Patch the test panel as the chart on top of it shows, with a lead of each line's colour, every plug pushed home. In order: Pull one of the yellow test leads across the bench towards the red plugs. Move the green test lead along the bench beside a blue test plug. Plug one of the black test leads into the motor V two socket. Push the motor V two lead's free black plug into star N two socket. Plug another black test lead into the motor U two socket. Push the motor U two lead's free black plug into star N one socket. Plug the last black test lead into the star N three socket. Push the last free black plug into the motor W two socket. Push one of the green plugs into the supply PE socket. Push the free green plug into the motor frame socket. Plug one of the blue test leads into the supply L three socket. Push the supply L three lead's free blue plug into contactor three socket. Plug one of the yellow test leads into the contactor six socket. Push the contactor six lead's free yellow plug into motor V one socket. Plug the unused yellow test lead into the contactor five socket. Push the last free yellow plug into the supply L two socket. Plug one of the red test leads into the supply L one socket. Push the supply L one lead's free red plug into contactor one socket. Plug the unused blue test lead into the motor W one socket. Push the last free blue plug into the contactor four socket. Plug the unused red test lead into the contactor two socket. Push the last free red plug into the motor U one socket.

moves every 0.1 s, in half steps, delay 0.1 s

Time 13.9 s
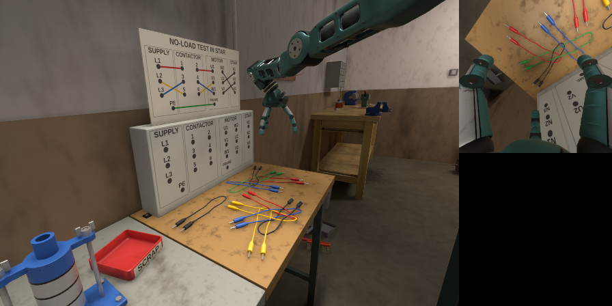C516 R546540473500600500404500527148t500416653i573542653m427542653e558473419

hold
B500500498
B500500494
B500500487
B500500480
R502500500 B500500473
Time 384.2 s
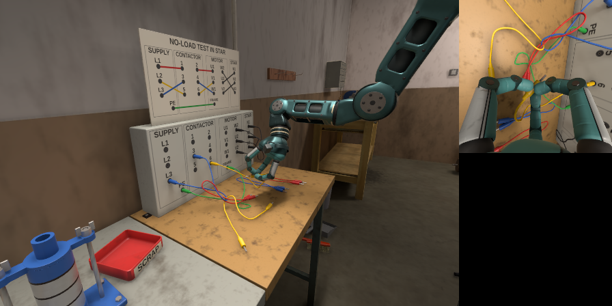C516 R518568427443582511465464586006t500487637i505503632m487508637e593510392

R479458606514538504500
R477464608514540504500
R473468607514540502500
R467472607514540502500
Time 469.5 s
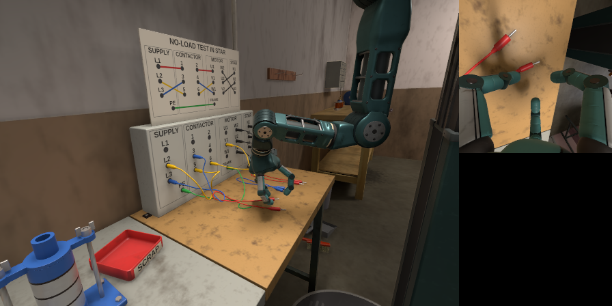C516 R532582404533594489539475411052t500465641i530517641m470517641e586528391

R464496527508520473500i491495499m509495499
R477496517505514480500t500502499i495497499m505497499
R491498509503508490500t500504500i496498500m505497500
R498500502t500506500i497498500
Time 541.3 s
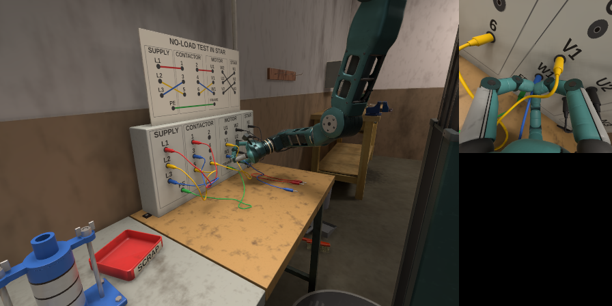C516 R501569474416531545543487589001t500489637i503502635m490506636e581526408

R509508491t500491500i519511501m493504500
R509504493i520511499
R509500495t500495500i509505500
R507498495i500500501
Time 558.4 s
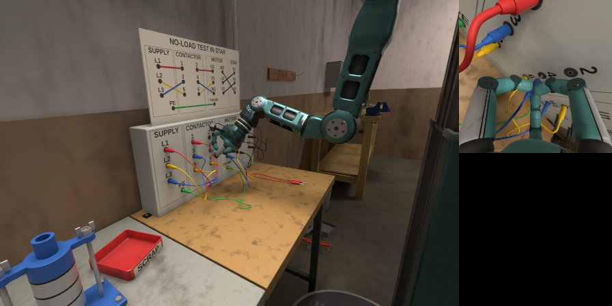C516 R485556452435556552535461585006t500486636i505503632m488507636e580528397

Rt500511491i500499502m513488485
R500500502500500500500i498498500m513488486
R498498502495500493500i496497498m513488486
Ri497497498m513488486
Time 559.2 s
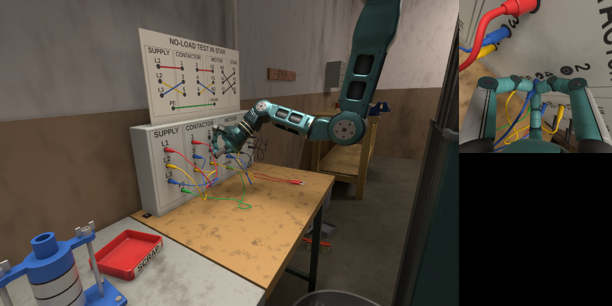C516 R485556452433552553536460584007t500486636i507504635m488507636e581528396

Rt499511491i498498499m513487485
Rm513487485
R500502502t499511491i498498500m513487485
Rt499513490i496497498m515486483
R500502500t499514489i495496497m516485481
R498504500i494496497m517485480
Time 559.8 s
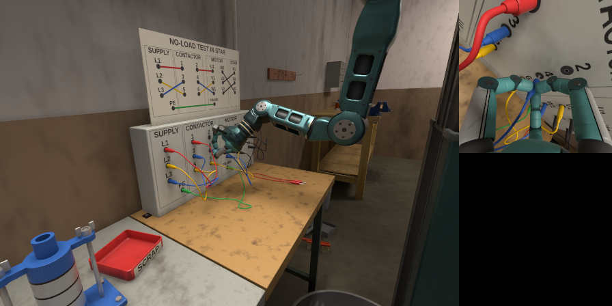C516 R485556452433552553536460584007t500486636i507504635m488507636e581528396

Rt499514488i495496497m517485480
R498502502t499514488m517485480
Rt499516487i492495496m519484478
R495502503t499515487i494496497m518484479
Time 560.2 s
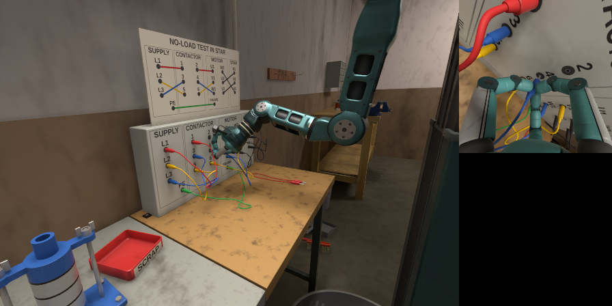C516 R485556452433552553536460584007t500486636i507504634m488507636e581528396

R495502505t499517485i492494495m520483476
R493502505t499518483i489493493m522483473
R493502505t499519483i488492493m522482472
R493500505t499519483i488493493m522482472
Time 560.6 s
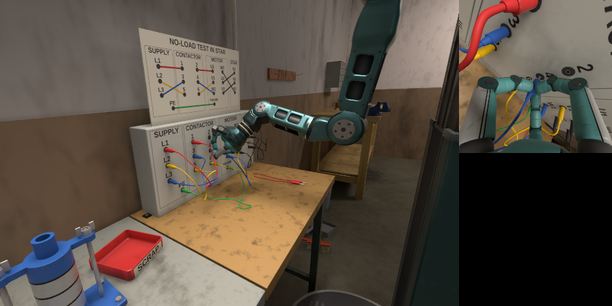C516 R484556452433552553536460584007t500486636i508504634m488507636e581528397

R493500505t499519483m522482471
R493500505t499519483m523482471
Rt499518483i489493493m523482471
Rt499518483i489493493m523482470
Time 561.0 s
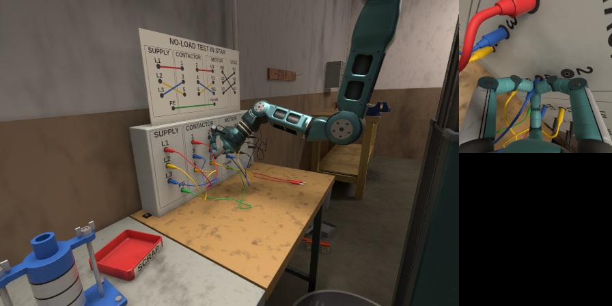C516 R483556453433552553536460584007t500486636i508504634m488507636e580528397

Rt499519483m522482471
Rt499518483i489493494m522482471
Rt499518484i489493494m522482471
Rt499518483i490493494m523482470
R498502502t499519483m523481470
Rt499519483m522482471
Rt499518483i490494495m522482471
Rt499518483m522481470
R500500500t499519483m523481470
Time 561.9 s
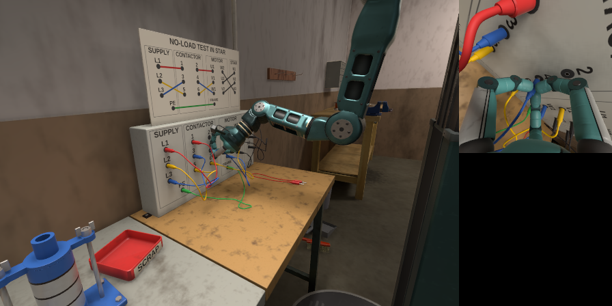C516 R483556453433552553536460584007t500487636i508504634m488507636e580528397

Rt499519483m522481470
Rt499519482i491494495m522481470
Rt499518483m522481470
Rt499517485i492495496m522484473
R498502502t500508494i496497499m511491490
Rt500499500i499500500m501500500
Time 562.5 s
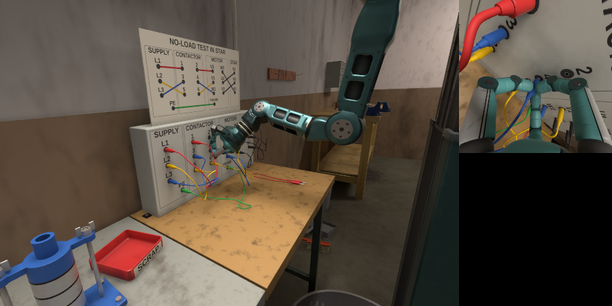C516 R483556453433552553536460584007t500487636i508504635m488507636e580528397

Ri501500500m499500500
Rt500498500i502501500m498501500
Rt500498500i503502500m498501500
R500500502t500496500i504502501m497502500
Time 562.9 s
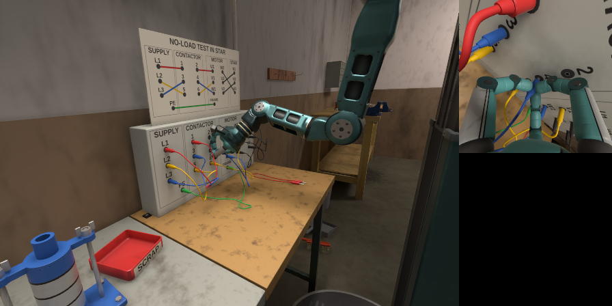C516 R483556453433552553536460584010t500484636i508505634m487508636e580528397

Rm497502500
Rt500498500i504503501m498501500
Ri504502501
Rt500501500i504502501
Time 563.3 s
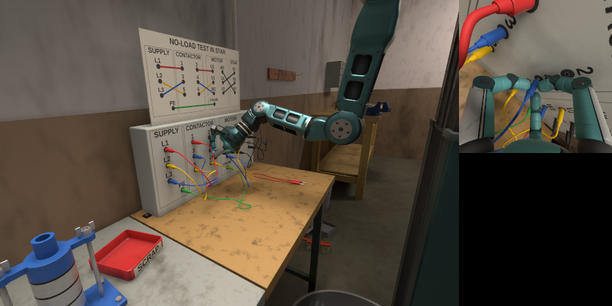C516 R483556453433552553536460584017t500481636i512507635m484509636e580528397

R500502498502500500500
R503502496504498503500
R511504491511496510500
R520506487518492519500t500501500i499500500m501500500
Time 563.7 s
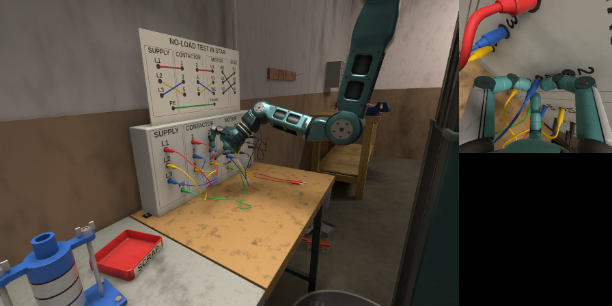C516 R483557453433551553536459584019t500482636i515509636m484509636e580528397

R522508485520492519500t500505500i496498500m504498500
R518506488516494516500
R509502493511496510500t500504500i496498500m504498500
R504502499t500504500i496498500m504498500
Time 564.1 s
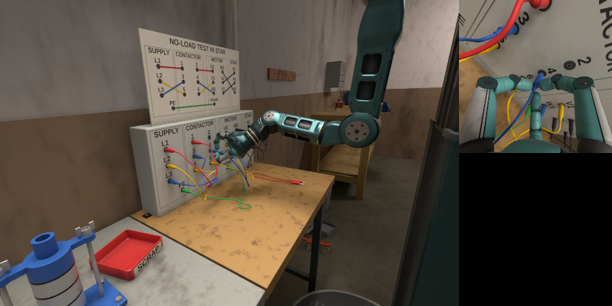C516 R487557450425536555537454581013t500486636i513507636m487508636e588528391

Rt500504500i496498500m504498500
R500500500t500504500i496497500m504498500
R498498502t500504500i496497500m504498500
R493498505t500504500i496497500m504498500
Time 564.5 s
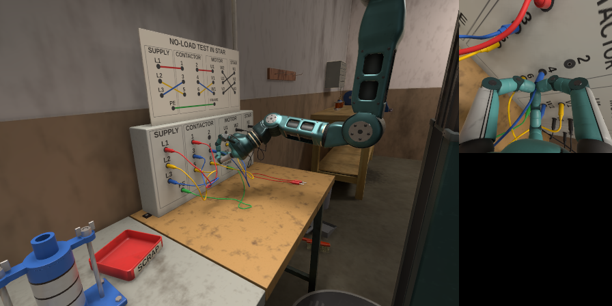C516 R487558450424534555537453580003t500490636i509505637m491505636e589528390

R489500509t500504500i495497499m504497500
R482500512t500499500i495497499m501500500
R478500515i495497499
R475498519t500502499i498499498m503498498
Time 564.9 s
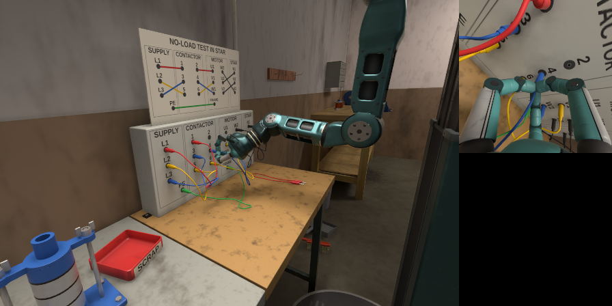C516 R487557450424534555537453580000t500492636i506503637m492505637e588528391

R477500517t500510494i489494490m512493490
R477500519t500516489i482490482m519489482
R477500517t500518487i478487477m522487478
hold
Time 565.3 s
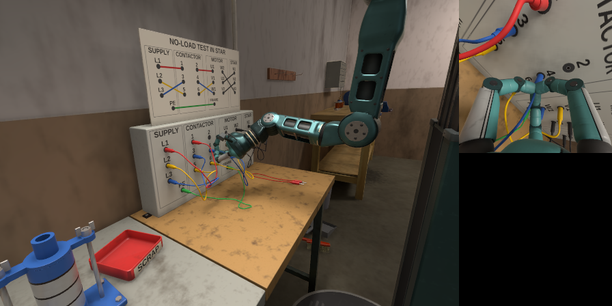C516 R485557451424534555537453580000t500492634i505503635m493504634e586528392

Ri479488479m522488480
Ri479488480
hold
hold
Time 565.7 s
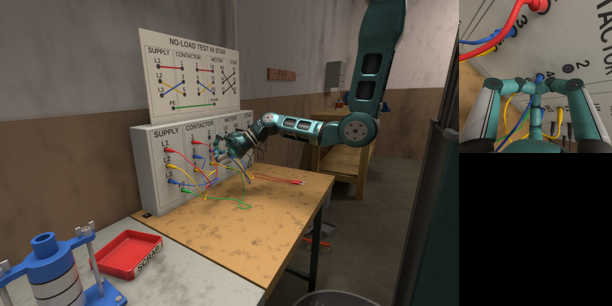C516 R485557452424534555537453580000t500493634i505503634m494504634e586528393

R493504507
R506506499t500516488m521488480
R509506495t500510492i486492486m514492487
R509504493t500497499i501500497m500500497
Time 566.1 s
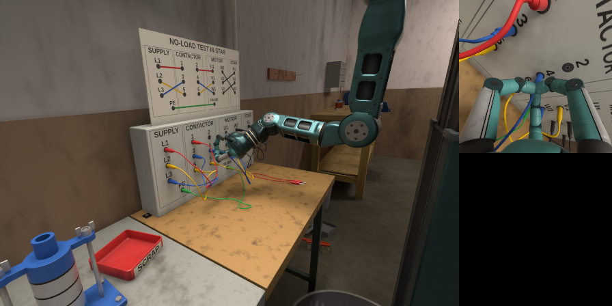C516 R486557451424534555537453580000t500493635i504503635m494504635e587528391

R509502493t500488502i512507501m490506501
R509502493t500486503i514508502m488507502
R509504491t500488502m488507503
R509500493t500496500m494503501
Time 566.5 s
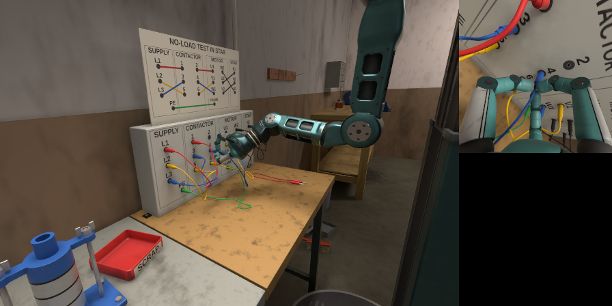C516 R487557450424534555537453580014t500483636i513507635m487508635e588528391

R513490492i502501500m499501500
R520480487498500498500
R525470479491500489500t500501500
R530462476485500480500
